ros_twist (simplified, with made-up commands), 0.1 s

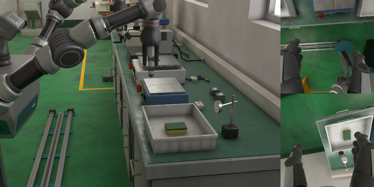R 659 -123 363, 0 0 -100, 0 100 0, 126, tips 0 -75 145, 23 74 147, 0 74 147, -23 74 147. L 508 437 404, 0 0 -100, 0 -100 0, 126, tips 0 76 145, 23 -74 147, 0 -74 147, -23 -74 147. Base. Camera 639 -1302 696, -2 94 -35, 100 2 0

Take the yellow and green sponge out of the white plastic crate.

right_twist: {linear: {x: 0.000, y: 0.000, z: 0.000}, angular: {x: 0.00, y: 0.00, z: 0.00}}
right_gripper: {position: 0.126}
right_thumb: {thumb_x: 0.000, thumb_y: 0.000, thumb_z: 0.000}
right_index: {index_x: 0.000, index_y: 0.000, index_z: 0.000}
right_middle: {middle_x: 0.000, middle_y: 0.000, middle_z: 0.000}
right_ring: {ring_x: 0.000, ring_y: 0.000, ring_z: 0.000}
left_twist: {linear: {x: 0.000, y: 0.000, z: 0.000}, angular: {x: 0.00, y: 0.00, z: 0.00}}
left_gripper: {position: 0.126}
left_thumb: {thumb_x: 0.000, thumb_y: 0.000, thumb_z: 0.000}
left_index: {index_x: 0.000, index_y: 0.000, index_z: 0.000}
left_middle: {middle_x: 0.000, middle_y: 0.000, middle_z: 0.000}
left_ring: {ring_x: 0.000, ring_y: 0.000, ring_z: 0.000}
cmd_vel: {linear: {x: 0.000, y: 0.000}, angular: {z: -0.54}}
